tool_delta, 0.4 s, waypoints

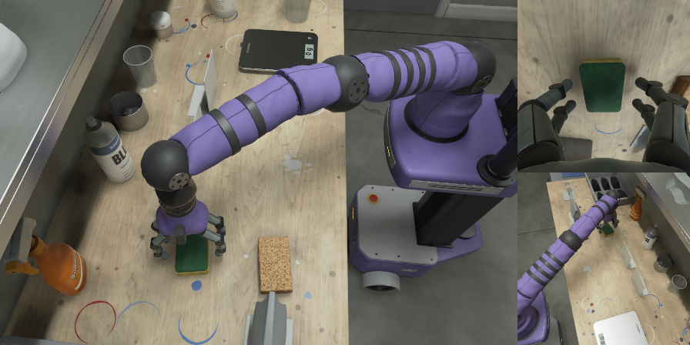R -141 720 271, -1 99 -12, 100 2 7, 91, tips 18 -53 146, 18 54 147, -18 54 147, -18 -54 147. Camera 1665, -1 85 52, 100 1 0

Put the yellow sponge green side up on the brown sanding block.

R499498522500499500471t500512500i500481500m500481500r500519500
